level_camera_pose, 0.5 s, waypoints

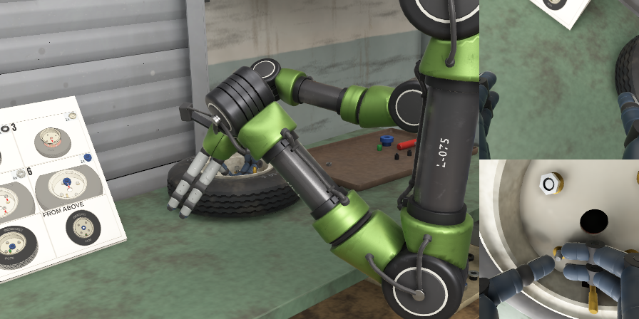R -32 452 1339, -13 97 -21, 73 24 64, 7, tips 0 -13 129, 12 11 131, -12 11 130. L -84 353 1049, -46 81 37, 37 -20 91, 126, tips 0 75 146, 12 -74 146, -12 -74 146. Base. Camera 505, -1 29 96, 100 4 0
R492613585487597479573524564007t500500500i500500500m500500500 L479588512454581537537480591126t500500500i500500500m500500500 B500500500

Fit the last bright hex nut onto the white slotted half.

R492611585487597478573524564013t500498500i500502500m500503500 Lt500499500 B500499500
